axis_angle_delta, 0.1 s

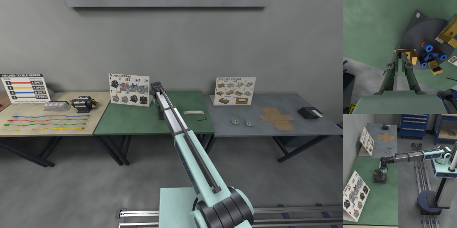R 768 271 110, 0 0 -100, 51 -86 0, 8. Base. Head -1 47. Camera 35 169 821, 68 -1 -73, -2 -100 0

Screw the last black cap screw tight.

position: 0.0 0.0 0.0; gripper: 2.3
base: 0.0 0.0 0.0
head: 0.1 -0.1
